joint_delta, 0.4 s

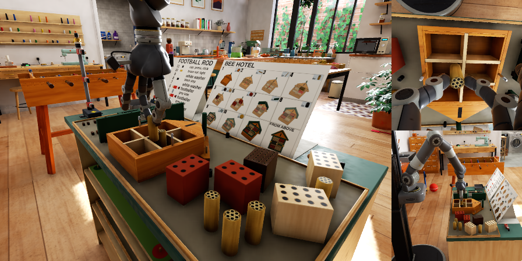R joints 22 33 41 124 -43 38 -50, 489 125 146, 2 7 -100, 11 99 7, 22, tips 0 -23 176, 30 106 171, 0 22 178, -30 105 171. Torso joints 767. Camera 186 -328 309, 67 65 -36, 69 -72 0

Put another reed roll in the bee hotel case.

R453542447497466448555485t500502499i500508495m500496498r500508495
